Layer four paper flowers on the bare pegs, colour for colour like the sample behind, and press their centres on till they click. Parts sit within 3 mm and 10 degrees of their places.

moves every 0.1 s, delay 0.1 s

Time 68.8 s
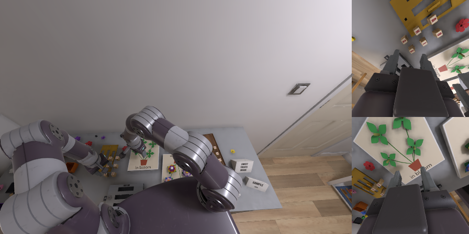C550 R444688333501600500591500458054e481577308 L398689308501600501569499572058e414566287 E483550

R465499478500495501500 L456498473
R474499483500496501500 L456498473
R484499489 L458498474
R494499494 L460498476
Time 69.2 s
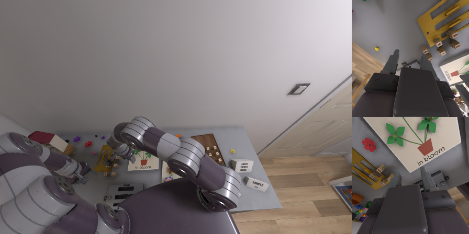C550 R432688325500600500593500463054e476581303 L379688297501600501569498572058e403568278 E483550

L466498479
L474498483
L484499489499499501500
L493499495
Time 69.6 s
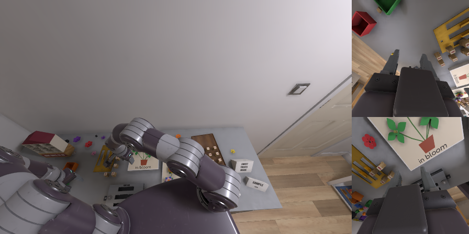C550 R431688325500600500593500463054e476581303 L367688290501600501569499573058e397569273 E483550

hold
hold
hold
hold
R501499500 L502499500
